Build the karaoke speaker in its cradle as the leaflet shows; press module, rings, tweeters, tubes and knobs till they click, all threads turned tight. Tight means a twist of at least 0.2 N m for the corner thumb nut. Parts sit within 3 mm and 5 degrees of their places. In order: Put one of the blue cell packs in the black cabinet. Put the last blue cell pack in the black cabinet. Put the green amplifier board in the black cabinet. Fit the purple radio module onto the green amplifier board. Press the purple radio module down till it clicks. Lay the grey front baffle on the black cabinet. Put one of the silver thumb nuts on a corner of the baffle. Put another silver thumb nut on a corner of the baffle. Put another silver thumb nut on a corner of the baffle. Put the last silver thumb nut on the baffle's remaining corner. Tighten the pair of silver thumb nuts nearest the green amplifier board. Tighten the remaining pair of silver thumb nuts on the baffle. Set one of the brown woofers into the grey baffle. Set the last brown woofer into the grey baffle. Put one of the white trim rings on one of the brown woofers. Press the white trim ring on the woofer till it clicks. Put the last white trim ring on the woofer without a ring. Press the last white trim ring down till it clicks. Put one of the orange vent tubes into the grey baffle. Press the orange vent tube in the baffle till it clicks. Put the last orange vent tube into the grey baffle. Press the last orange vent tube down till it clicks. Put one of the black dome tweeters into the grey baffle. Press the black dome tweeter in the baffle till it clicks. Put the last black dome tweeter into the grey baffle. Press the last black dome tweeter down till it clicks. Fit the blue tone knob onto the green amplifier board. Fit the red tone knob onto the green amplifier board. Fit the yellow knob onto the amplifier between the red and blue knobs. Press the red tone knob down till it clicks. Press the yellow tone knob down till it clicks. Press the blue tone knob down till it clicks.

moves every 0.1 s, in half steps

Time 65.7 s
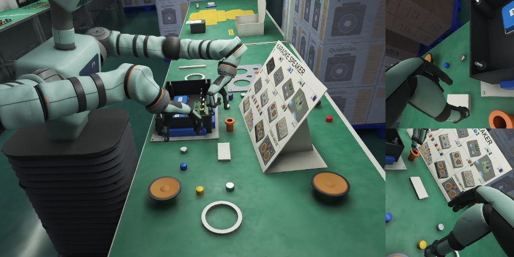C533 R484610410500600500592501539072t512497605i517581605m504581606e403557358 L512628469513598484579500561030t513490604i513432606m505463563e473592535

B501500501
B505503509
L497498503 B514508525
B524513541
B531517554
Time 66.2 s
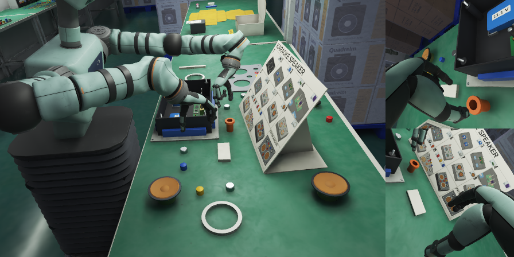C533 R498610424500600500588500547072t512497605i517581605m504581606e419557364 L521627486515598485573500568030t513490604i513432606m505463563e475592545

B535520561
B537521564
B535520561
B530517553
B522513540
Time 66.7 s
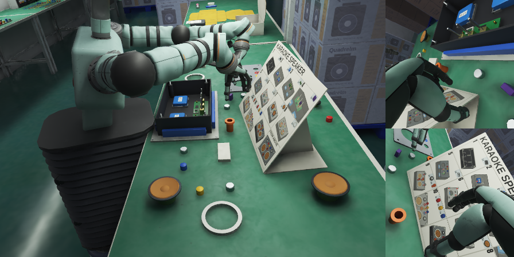C533 R528610466499600499575501566072t512497605i517581605m504581606e463557389 L537628531517598488556500583030t513490604i513432606m505463563e478592579

B513507524
hold
hold
hold
hold
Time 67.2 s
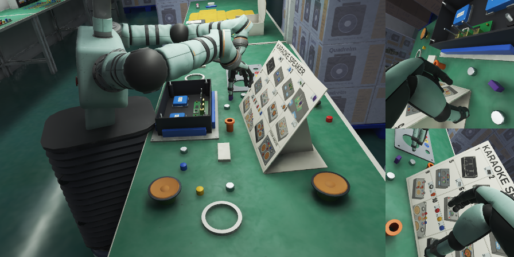C533 R530610469500600500574500568072t512497605i517581605m504581606e471558394 L537627535518598489554500584030t513490604i513432606m505463563e477592585

hold
L500500506
hold
hold
hold
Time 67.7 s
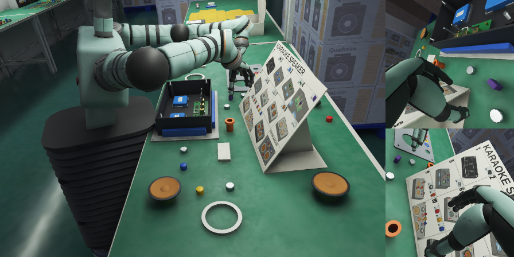C533 R530610470500600500574500568072t512497605i517581605m504581606e471557394 L537628535518598489554500584030t513490604i513432606m505463563e478592584

hold
L487516505t500496500i500504500
L479536505500498500500t500495500i500505500
L472550507500496500500t500495500i500505500
L468560508500494500500t500496500i500506500
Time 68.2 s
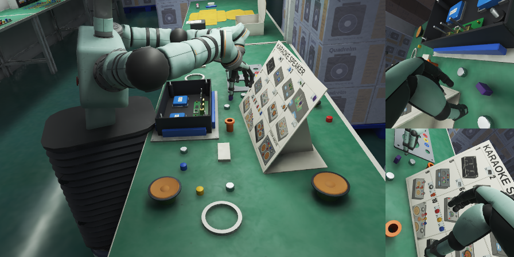C533 R531610470500600500574501568072t512497605i517581605m504581606e471557394 L533637536518598490552500585022t513485605i513437606m505463563e475598589

L471562508t500496500i500506500
L475558507500498500500t500496500i500506500
L485548502t500496500i500506500
L493534502t500496500i500506500
L497518500t500496500i500507500
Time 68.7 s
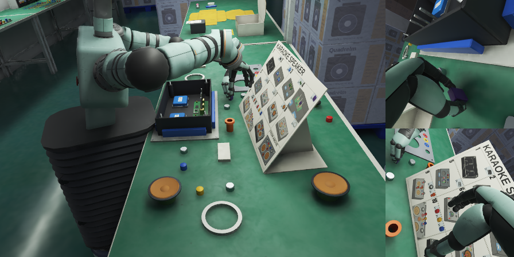C533 R531610470500600500574500568072t512497605i517581605m504581606e471557394 L529651537518598490551500586012t513480605i513446606m505463563e471609593

Lt500495500i500507500
Lt500498500i500504499
Lt500492498i501509497m500500498
Lt501486496i502514494m500500497
Lt502484495i503515494
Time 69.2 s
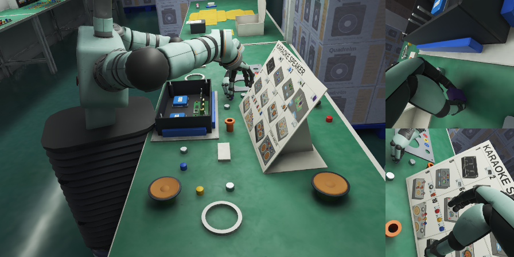C533 R531610470500600500574501568072t512497605i517581605m504581606e471557394 L529651537518598490551500586010t513479605i513449605m505463560e471609593

Lt502483495i503516494m500500497
hold
L496492502t501484496m500500497
L494474500499498499500
L490454496499496499500
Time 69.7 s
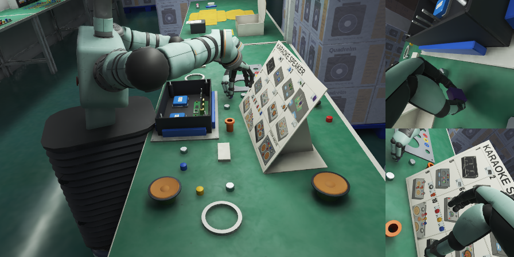C533 R531610470500600500574501568072t512497605i517581605m504581606e471557394 L529649537518598490550500587010t513478604i514449605m506463557e471608594

L474446481500490500500m500500498
L456444465500484500500
L440438453499480501500
L432432447499476501500m500500498
L427432443499472501500
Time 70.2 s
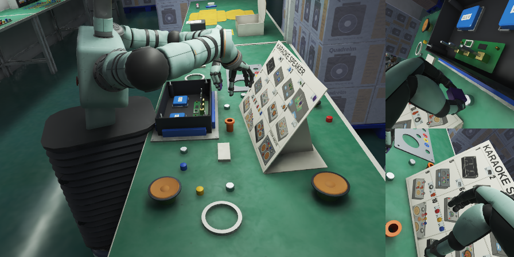C533 R530610470500600500574500568072t512497605i517581605m504581606e471557394 L515631525520598494533499595010t513478605i514449606m506463554e469604601

L423438439499472501500
L419452435499470501500
L417472431499470501500
L424498438499472501500
L436522448499476501500
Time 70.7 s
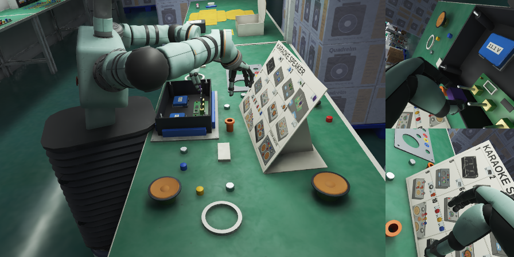C533 R530610470500600500574500568072t512497605i517581605m504581606e471557394 L494625507521598499505499600010t513478605i514449606m506463554e472596600

L459550470499486501500t502483495m500499499
L481568488
L493564499500498500500
L496550502
L499526501
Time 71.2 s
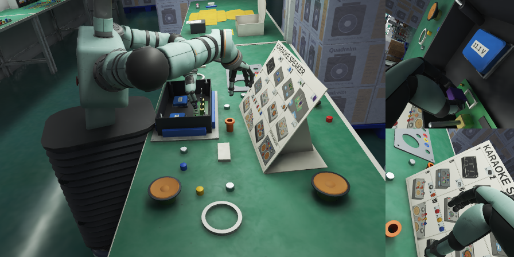C533 R531610470500600500574501568072t512497605i517581605m504581606e471557394 L491641505520598500501499600010t513478604i514449606m506462553e470606598

hold
hold
hold
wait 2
L497506503497504500500
L497514503496508502500
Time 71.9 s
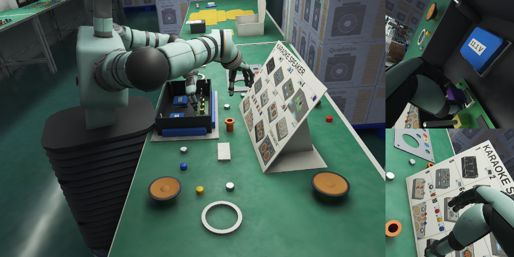C533 R530610470500600500574500568072t512497605i517581605m504581606e471557394 L491642505520598499502500600010t513478604i514449606m506462553e469608599

L497512503
L497508503
L497508500t503484495
L497506500
hold
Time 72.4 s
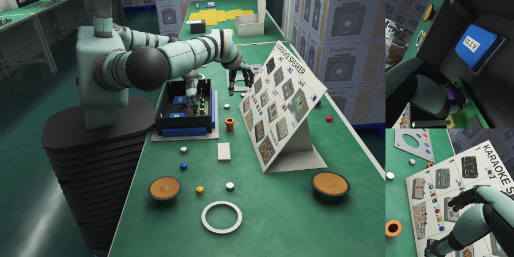C533 R530610470500600500574500568072t512497605i517581605m504581606e471557394 L491645505520598498504501600010t514478604i514449606m506462553e468610599

L499500501
hold
hold
Lt501488497i501512496
Lt500496499i500504499
Lt500501500i500499500
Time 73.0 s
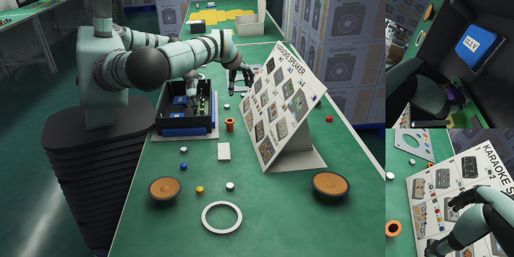C533 R530610470500600500574500568072t512497605i517581605m504581606e471557394 L491645505520598498504501600010t514478604i513448606m506462553e468611599

Lt500501500i501499500
Lt500502500i500499500
Lt500502500i500498500
Lt500505500i500493500m500500501
Lt500505500i500491499m500501504
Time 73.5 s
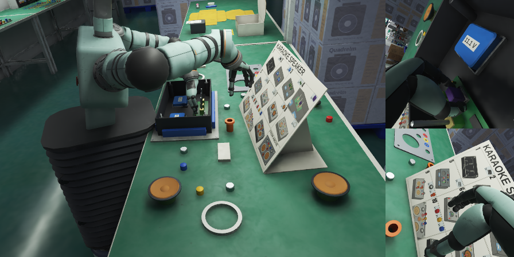C533 R531610470500600500574501568072t512497605i517581605m504581606e471557394 L491646505520598498504501600018t513483604i513443606m506462553e468611599

Lt500503500i500494499m500500505
Lt499500500m500500505
L496492502m500500505
L496474502
L499454501t500499500m500501503
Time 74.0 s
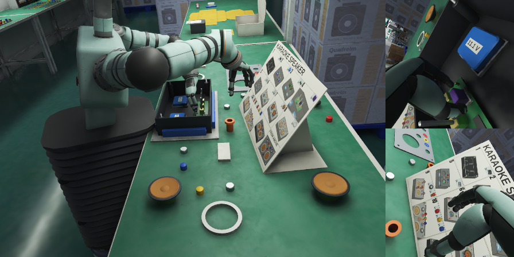C533 R530610470500600500574501568072t512497605i517581605m504581606e471557394 L491642505520598498504501600021t513484604i513438605m506463561e469609599

L499434501
L497420500
L497428500
L499444501
L499468501
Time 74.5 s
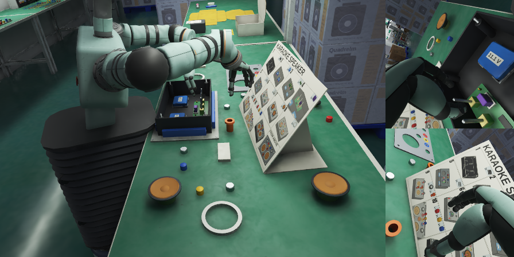C533 R530610470500600500574500568072t512497605i517581605m504581606e471557394 L491626505520598498504501600020t513483604i513438605m506463562e472596599

hold
hold
L496498502
Li499499501
Lt513496501i500490501m499500505
Lt534478494i502472497m498491526
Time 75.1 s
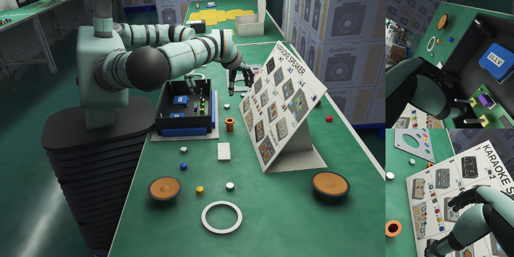C533 R530610470500600500574500568072t512497605i517581605m504581606e471557394 L491625505520598498504501600020t516483605i513435606m505464563e473595599

Lt542460481i504457488m497456543
Lt530448467i507455478m498419524
Lt501448462i507473483m500419495
Lt488465474i505488490
Lt492485488i503497496m501489493
